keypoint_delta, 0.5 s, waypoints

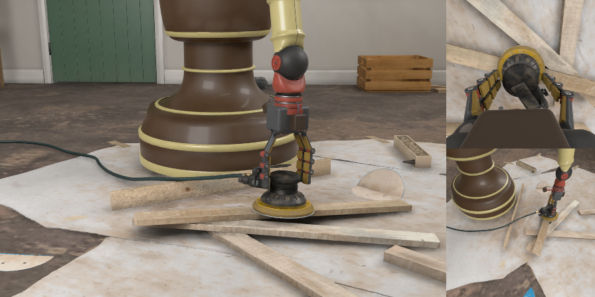R 144 394 1240, -3 100 -5, -85 -5 -53, 100. Camera 505, 0 25 97, 100 1 0

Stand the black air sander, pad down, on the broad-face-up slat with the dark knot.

R502443502526503517472499483
